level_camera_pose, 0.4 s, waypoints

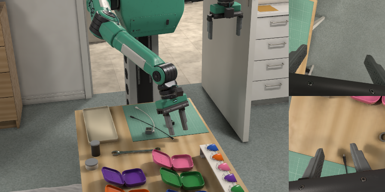R 94 833 1463, 21 93 -31, -83 1 -55, 50. L 296 577 1762, 0 100 0, 96 0 28, 110. Camera 879, -2 43 90, 100 4 0
R523708616521593469417501445050 L574644691500600500596500528110

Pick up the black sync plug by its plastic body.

R521712616520593470417500445050
